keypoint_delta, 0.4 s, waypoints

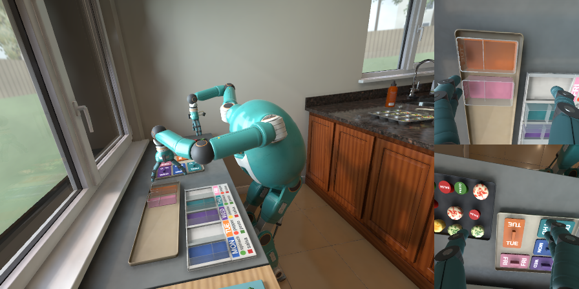R -192 419 1486, 0 100 0, 35 0 -94, 126, tips 0 -75 146, 12 74 147, -12 74 147. L -293 495 957, 2 100 1, 99 -3 15, 126, tips 0 83 141, 12 -82 142, -12 -82 142. Base. Camera 604, -3 34 94, 100 9 0

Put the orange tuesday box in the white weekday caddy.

R500500500500500500500500500 L452503537498500500498498500t500500500i500500500m500499499 B500500500
